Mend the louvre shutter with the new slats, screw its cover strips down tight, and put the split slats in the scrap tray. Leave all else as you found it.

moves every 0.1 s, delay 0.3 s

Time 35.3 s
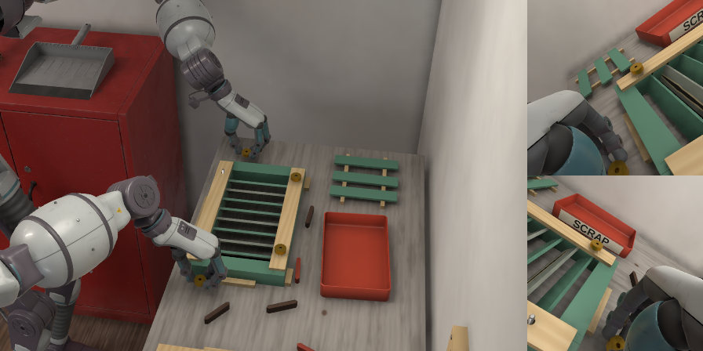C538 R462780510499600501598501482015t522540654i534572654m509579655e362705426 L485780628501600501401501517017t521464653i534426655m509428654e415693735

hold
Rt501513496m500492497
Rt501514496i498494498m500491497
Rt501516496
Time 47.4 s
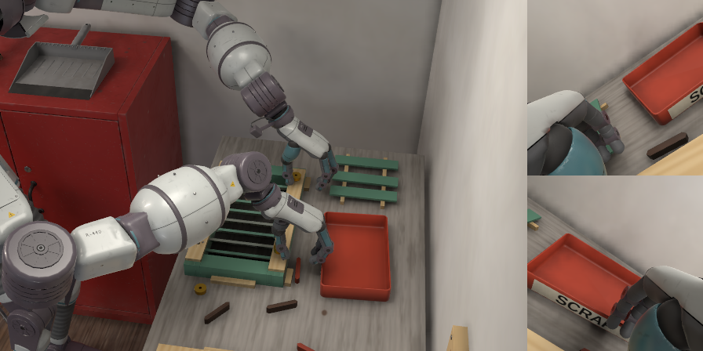C538 R517772526500600499599500483038t513531651i533590655m509589655e405708453 L525772589500600500402500517054t527485654i534411655m509411654e448705697

R486502506t508490503 L505501515t494490499
R484503501t504486503 L499501515t491496499
R485503494t499484503 L493500513t491501500
R487502490t494484502 L489500509t492505500e494496512
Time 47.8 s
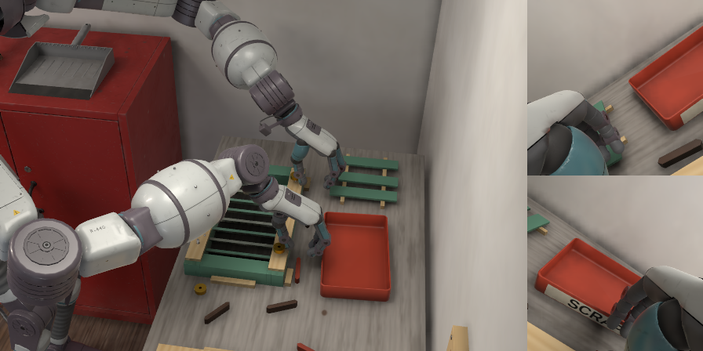C538 R515772530500600499599500483030t527540651i533590655m509589655e406708454 L529772592500600500401500517036t529467653i534411655m509411654e448704697

R486500491t491488501 L486501504t494509501e495497509
R484499496t490496500 L485501497t497512501e497499505
R487498501t492501499 L486502492t501514502
R491497502500501500500t497505499 L487501489t505514502
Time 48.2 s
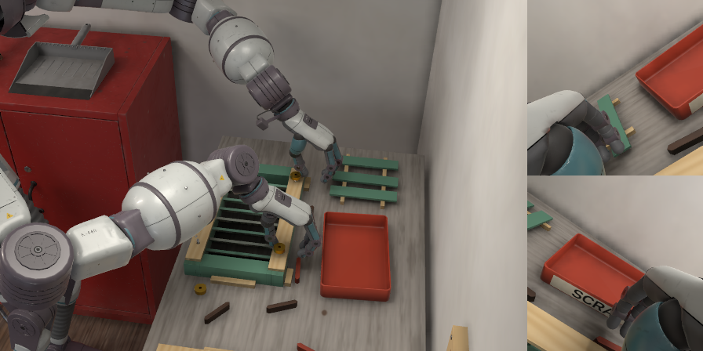C538 R509772528500600499598500483048t527521654i533590655m509589655e402709451 L526772596500600500401500517031t518462651i534411655m509411654e445703702

R496498501500507500500t500506499 L486500492t509509502
R498500499500515500500e507503508 L485499497t510502501
R500501500500525500500 L487498500t507498501
R501499501500533500500 L491497502500501500500t502495500
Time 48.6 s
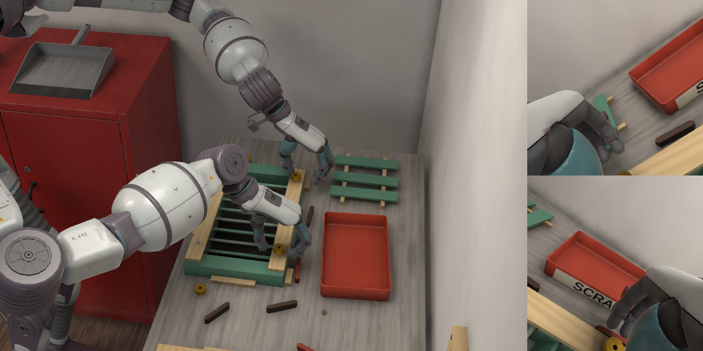C538 R505771528500600499598499479045t520524653i533590655m509589655e400709449 L521772594500600500402500517048t517479653i534411655m509411654e445704702

R500500502500536500500e521515530 L496498501500509500500t499495500
R500500501499536500500 L499499501500520500500
R500500500498529500500 L501499500500530500500
R500501501499521501500 L501500501500537500500e497480514
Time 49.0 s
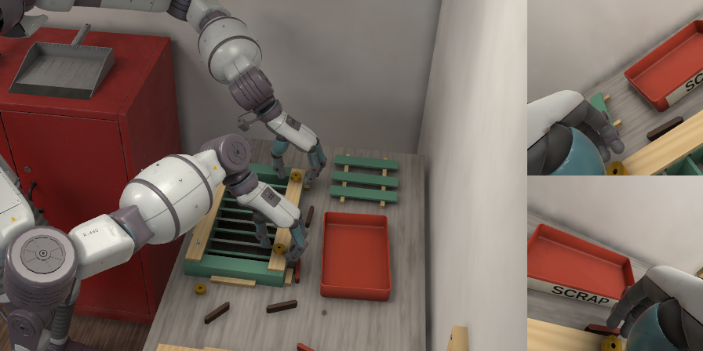C538 R505771528500600500581500442043t521526653i533590655m509589655e406714457 L517771594501600500402501522044t522475654i534411655m509411654e443703704

R501500500499513500500 L500500500499538500500e502474510
R500500500499506500500 L501499500499535500500
L501499500499532501500
L502499500499531501500
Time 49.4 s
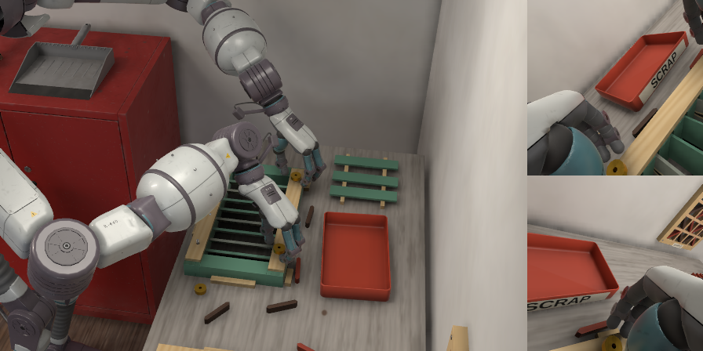C538 R505771528500600500559500419043t521526653i533590655m509589655e411718466 L517771594501600501423500563043t521474653i534411655m509411654e443696709

L502499500499531501500
L501499500499531500500e508499490
L501499499499532500500
L501499499500536500500e509518480
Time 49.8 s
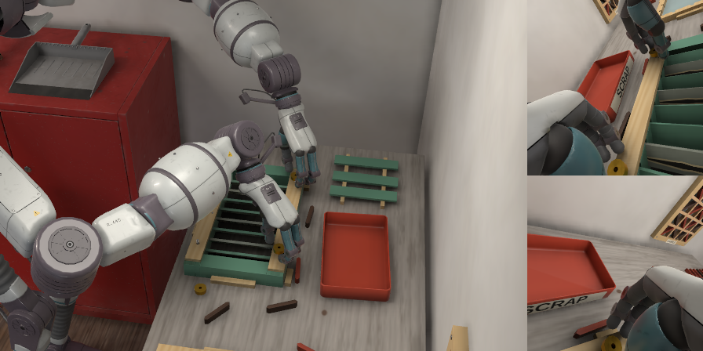C538 R505771528500600499558499418043t521526653i533590655m509589655e411718466 L517771594501600501458499591043t521474653i534411655m509411654e445692708

R500501500 L500500499500539501500e510527473
L499502499500536501500
L500500499500530501500
L500499499500519501500
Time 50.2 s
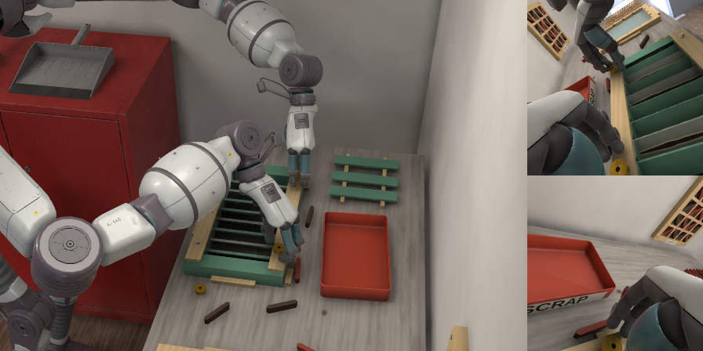C538 R505771528500600499558499418043t521526653i533590655m509589655e411718466 L517771594501600500505500600043t521474653i534411655m509411654e448697701

hold
hold
L500501500501500500500
L500501500
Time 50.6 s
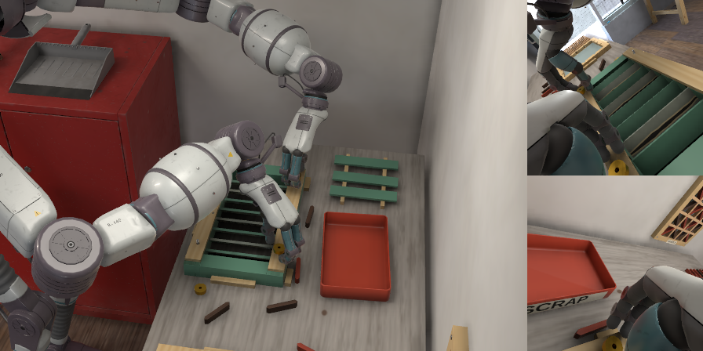C538 R505771528500600499558499418043t521526653i533590655m509589655e411718466 L517771594500600499534501594043t521474653i534411655m509411654e452700694

hold
hold
hold
R501500500 L500500501
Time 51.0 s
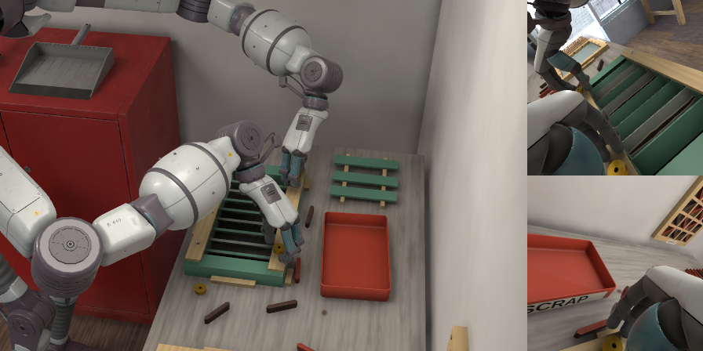C538 R505771528500600499558499418043t521526653i533590655m509589655e411718466 L517771594500600500534500594043t521474653i534411655m509411654e452700694

L501501501
hold
hold
hold
R500500501i500499500m500499500 L499499499t500499500i500502500m500501500
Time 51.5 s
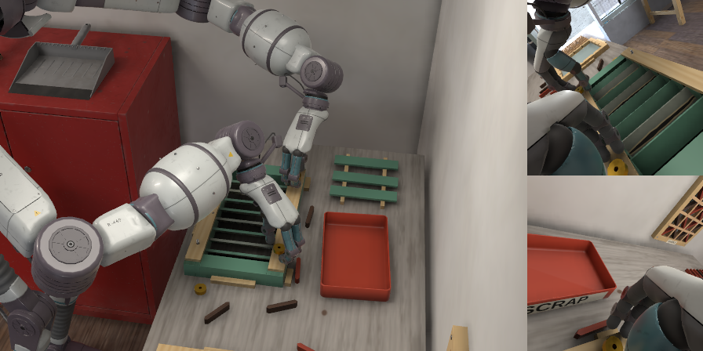C538 R505771528500600499558499418043t521526653i533590655m509589655e411718466 L517771594500600500534500594043t521474653i534411655m509411654e452700694

Rt500504500i500496500m500495500 L498499498t500495500i500506500m500504500
Ri500495500 Lm500505500
R500501500500499500500t500504500i500495500m500495500 L499500499500499500500t500494500i500506500m500505500
R500501500500491501500t500504500i500495500m500495500e496493491 L500500500500491500500t500495500i500506500m500505500
R500500500500480501500t500504500i500495500m500495500 L500500500500481500500t500495500i500506500m500505500
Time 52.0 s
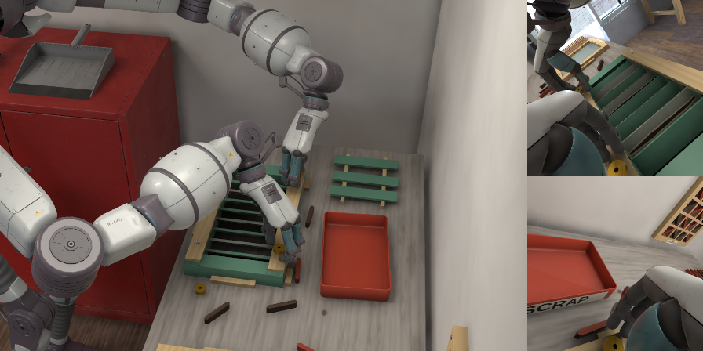C538 R505771529500600499558499418039t521528653i533587655m509587655e411718467 L517771594501600500534500594038t521472654i534414655m509413654e452700694

R500499499500467500500t500504500i500495500m500495500 L500500501500471500500t500495500i500506500m500505500
R498500500501457500500t500504500i500495500m500495500e476482462 L499500501500465500500t500495500i500506500m500505500
R498500499501451500500t500504500i500495500m500495500 L499499501500464499500t500500499i500506499m500505500
R499499499502450500500t500504500i500495500m500494500 L500498500499466499500i499501499m500505500e489489522
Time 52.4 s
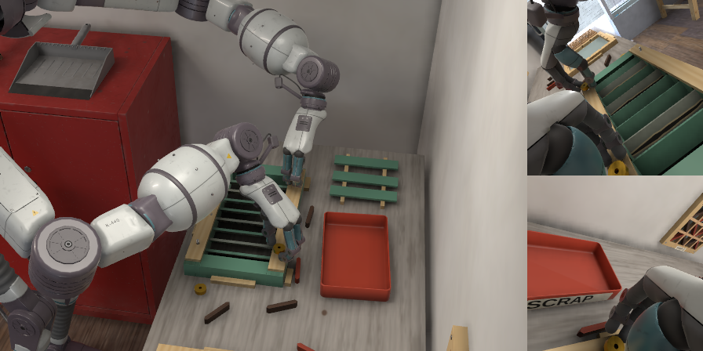C538 R506771529499600498572499430028t521532653i533581655m509580655e408715461 L517771593500600501517499599025t521466654i534422655m509419654e449699699

R499500499502452501500t500504500i500495500m500500499 L499500500499469499500m500505500
R500500500502454501500t500501500i500499500m500498499e485476477 L500500500499471499500t501494499i499502499m500500499
R500500500502458500500t500505499i500497499m500496498 L500500500500472499500t501489498i499506499m500502498
R500500499502462500500t501510497i499495498m500492497 L500500501500471500500t501484497i499509498m499504497
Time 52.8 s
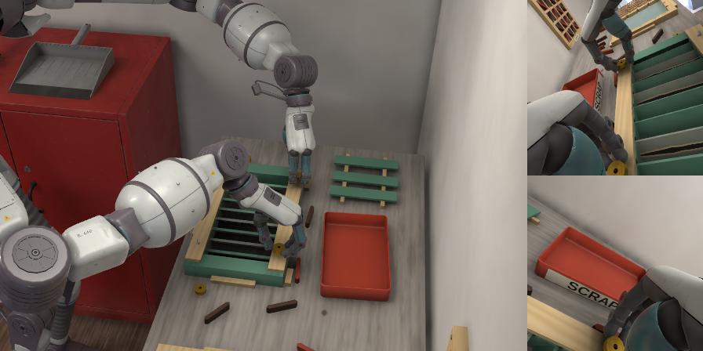C538 R505772529499600498599500489020t522536653i533576655m509576656e399707447 L517771594500600501469499595020t521465653i534425655m509425655e444696707

R499501499502466500500t501515496i499494498m500492497 L499501500500470500500m499506498
R501499499501469500500t501513496 L500500500500468499500
R501499499501476501500t501514496i499494498m499491497 L500500500500465499500
R501499500501483501500 L500501500500463499500m500505498
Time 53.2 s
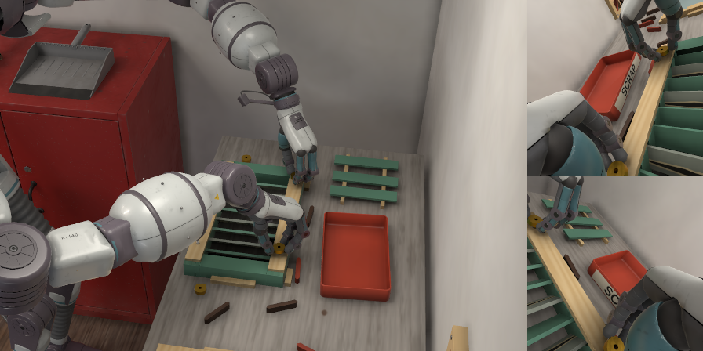C538 R505772529500600498589501545018t522537653i533574655m509576655e397699442 L517771594500600501434499575017t521462653i534426655m509425654e442697709

R500497500501491500500t501513497 L501501500501467499500t503487497e505515486
R500495500501496500500e502495499 L500500500501473499500
R500495499t501511497i499495498m500492497 L500497500501484500500
Rt500509498i500496499m500493498 L500495500
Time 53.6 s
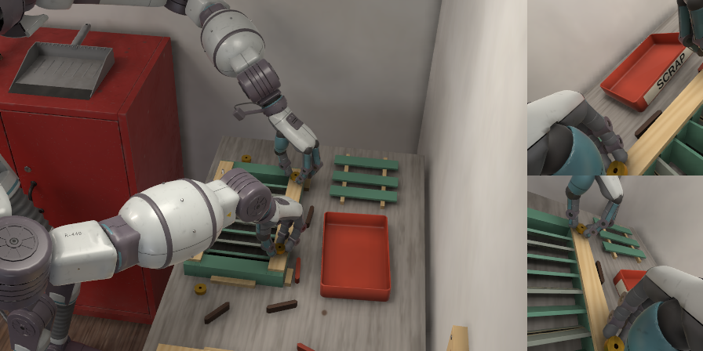C538 R505771529500600499572501570017t522538653i533574654m509576655e399697443 L517771594500600500406501535016t520462653i534426655m508425654e442704706

hold
R500500501
hold
hold
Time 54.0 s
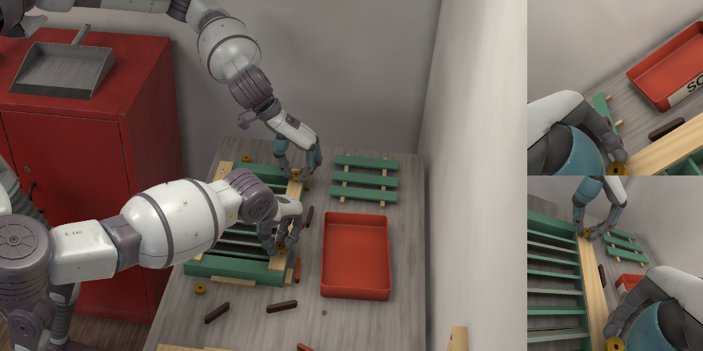C538 R505770528500600500570500571017t522537653i534574654m509576655e399696442 L517770594501600500401501516016t521462653i534426655m508425654e443705704

hold
R500497500 L500498500
R499495500500501500500 L500495501i498509497m500504498
R497492496500505500500 L499493505
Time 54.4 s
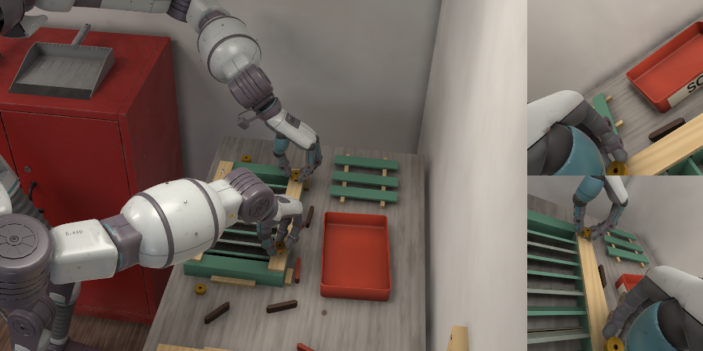C538 R505770529500600500570500571017t522537653i534573654m509575655e399696442 L517770594501600500401501517016t521462653i534426655m508425654e443705704

R493491492500510500500 L498493512
R487493483500519500500 L496494522
R480497476499528500500t501512497i499496499m500493497 L495495532
R474500471499535500500t501513496m500492496 L493498538
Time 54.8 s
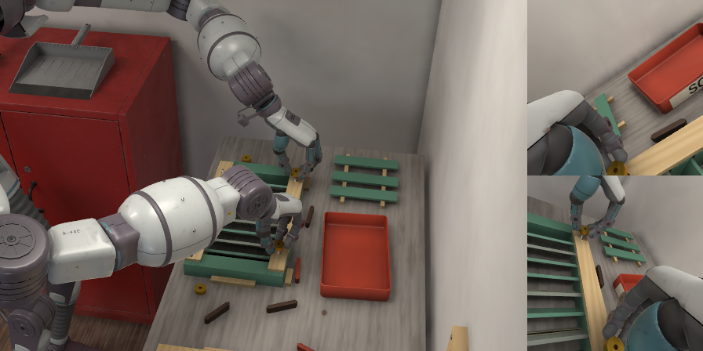C538 R504767527500600500575501566017t522537653i534573654m509575655e397694441 L517768596501600500401501517016t521462653i534426655m509425654e442704706

R473499469500538499500t501515496i499495498 L493499540e478485531
R474501468500538499500 L493504540e478485529
R475502469499536500500 L495509537e479488525
R480512476499529500500 L496518529m500503499
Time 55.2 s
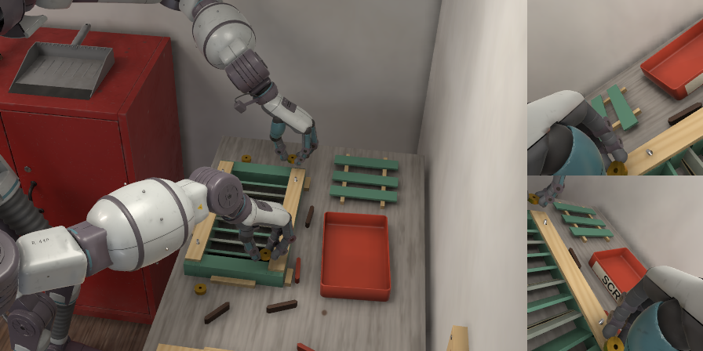C538 R495767516499600500596501527017t522537653i534574654m510575655e385696433 L514766610501600501401501517016t521462653i534426655m509425654e435699717

R487524484499520500500 L498525519
R493534492499511501500e497515504 L499529509
R498535497e501513505 L500529502
R501528500t501511497i499496499m499493497e501510504 L500524500
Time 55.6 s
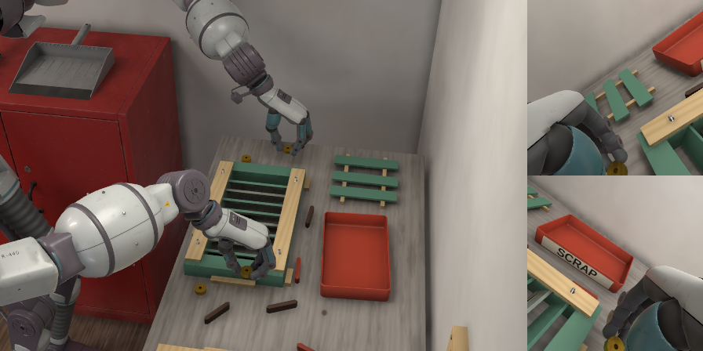C538 R487771506500600500599500486017t522537653i534573654m510576655e377701430 L512773622501600500401501517016t521462653i534426655m509425654e428697724

R499522500t501510497i499497499e500509504 L499519500
R500510500e499504502 L500509501
R499504501t501510498e500502501
hold
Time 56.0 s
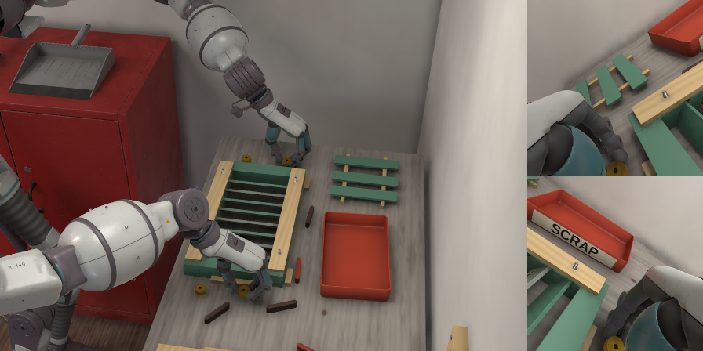C538 R486783505499600499598501482017t522537653i534574654m509575655e377705432 L512783623500600501401500517016t521462653i534426655m509425654e427701723

R500501500
Rt501511497i499496499
Rt500508498i499497499m500495498 Lt502491498i499507498m500502500
R500502500t500502500i500499500m500499500 L500503500t500498500i500502500m500501500
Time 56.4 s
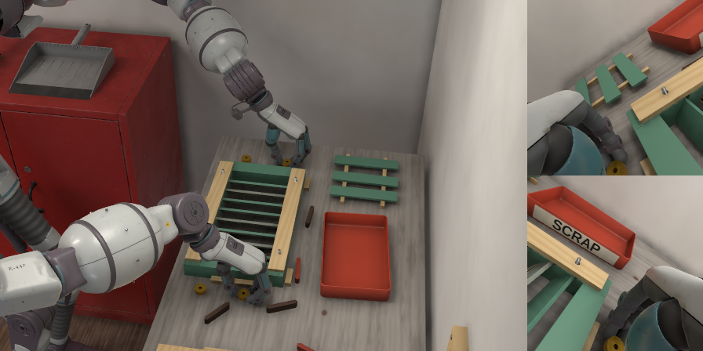C538 R486783505499600499598500482017t522537653i534574654m509575655e377706433 L512783623501600500401501517016t521462653i534426655m509425654e427701723

Rt500499500i500501500m500501500 Lt500501500i500499500m500499500
hold
Rt500499500i500501500m500501500 L499503500t500501500i500499500m500499500
Rt500498500i500501500m500501500 L499502500t500501500i500499500m500498500
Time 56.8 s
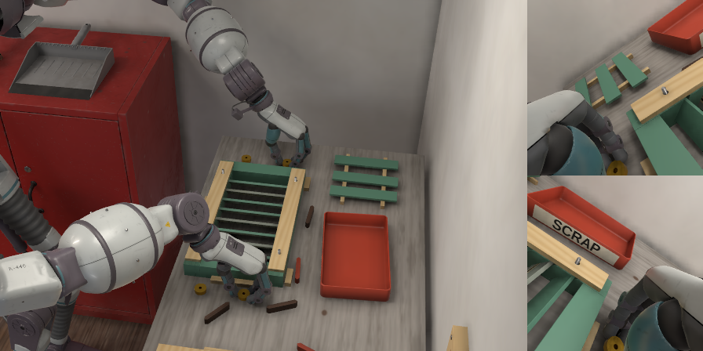C538 R486783505499600499598500482019t522536653i534575655m509576655e377706433 L512783623501600500401501517018t520463653i534425655m509424654e427701723

R500501500t500495500i500504500m500504500 L499497499t500504500i500496500m500496500
Rt500491500i500511500m500511500 L499487498t501509500i500489500m500491500
R501499500t499486500i500517500m500515499 L497474495t501511500i499486499m500488500
R500495500t499483500i500520500m500518499 L489464488t501511500i500487500m500488500
R500490500t499490500i500515499m500511499 L480461478i500492500m500491500e506489499
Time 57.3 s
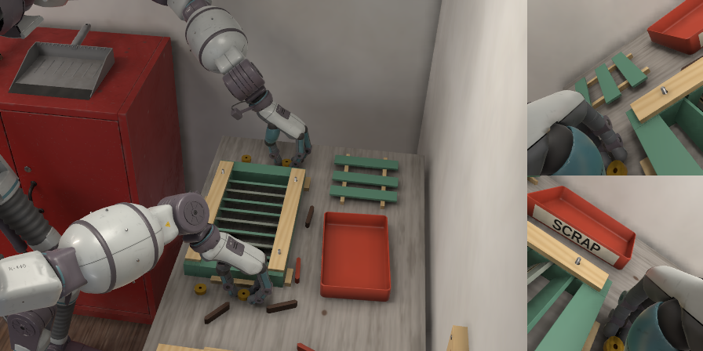C538 R486784505499600499598501482026t522533653i533579654m509580655e377706433 L512781622501600500401500517026t520467653i534420655m509420654e427700723

R500485501t500498500i500504500m500503500 L471466468e510495493
R502481502t500504500i500497500m500498500 L465474461e513503487
R505475504i500495501m500497501 L459486455e516512481
R508470508 L458491452e519516475
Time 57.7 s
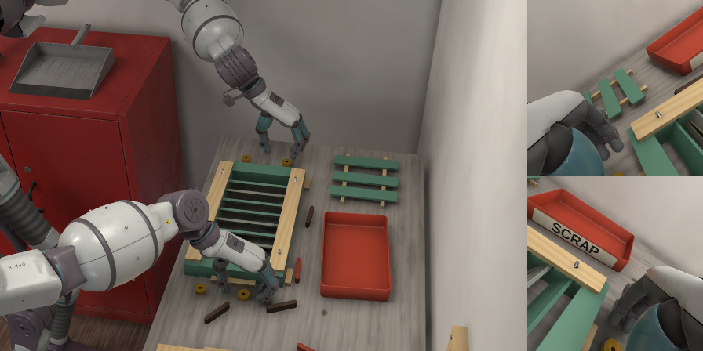C538 R486780506499600499598500482058t521519653i534598654m509597654e377704432 L505767615501600500401501517050t521477653i534407655m509407654e429697723

R512471514 L456497451e521520469
R516475519 L456501451e521523465
R519480524 L456505452e520526461
R522484527 L459508454e518527459
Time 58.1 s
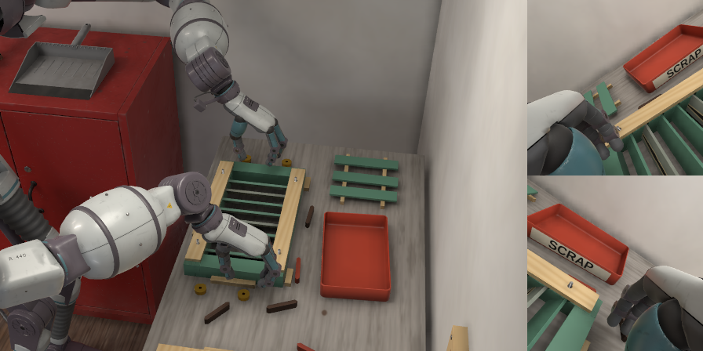C538 R489769509500600499598500482051t521523653i534593655m509594655e381701433 L488762596501600500401501517050t521477653i534407655m509406654e436703714

R523492529 L462514458e514528460
R523499528 L468519465e509527465
R521502525 L481523479e502521478
R517503521 L491524491e497514491
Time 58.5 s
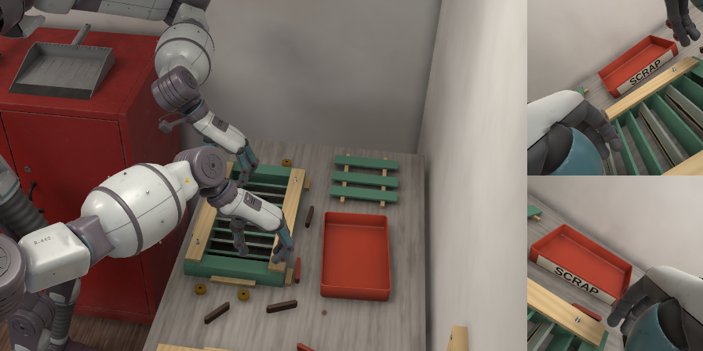C538 R497763519499600499598501482050t521523653i534593655m509594655e392701439 L471765577501600500401501517050t521477653i534407655m509406654e443714698

R513503516 L498521498e495509499
R509503513 L499516500e496506501
L500510501
R501501502
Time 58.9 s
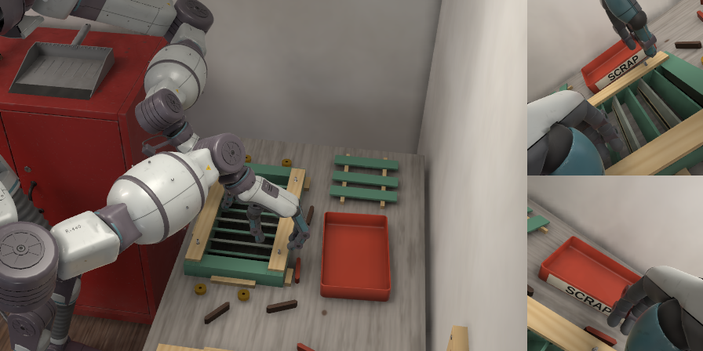C538 R505763528499600499598501482050t521523653i534593655m509594655e401702447 L466774571501600500401501517050t521477653i534407655m509406654e443720691

R500500499
Lm501500501
Lt500498500i500501500
Lt500495500i500505500m501503500
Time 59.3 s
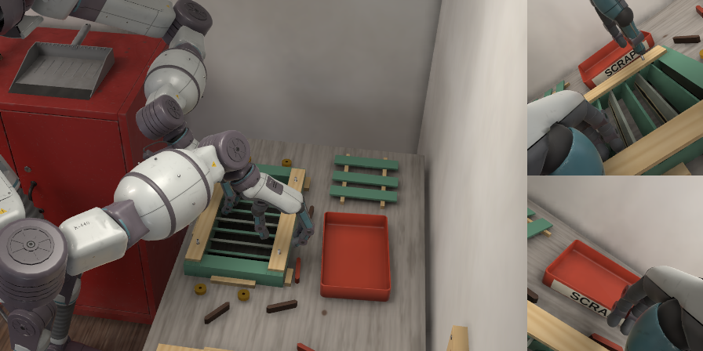C538 R506764530499600499598501482050t521523653i534593655m509594655e403703448 L466777572501600500401501517050t521477653i534407655m508407654e442721692

Lm500505500
Lt500495500i500505500m500505500
Lt500496500i500505500m500505500
Lt500496500i500505500m500505500
Lt500496500i500505500m500505500
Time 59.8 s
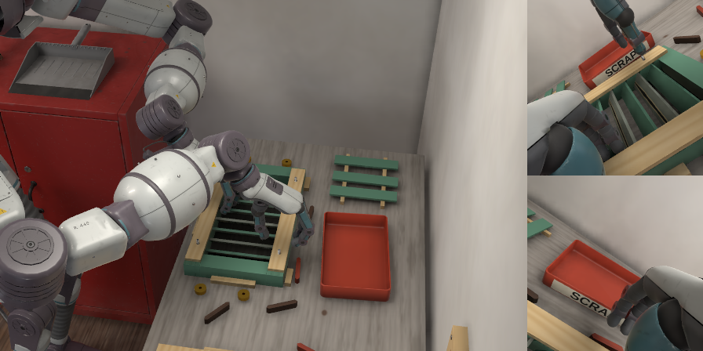C538 R506764530499600499598501482050t521523653i534593655m509594655e403703448 L466777572501600500401501517041t522473653i534412655m509410655e442721692

Lt500501500i500506500m500505500
Li500501500m500505500
Lm500502500
Lt500494499i499503499m500501499
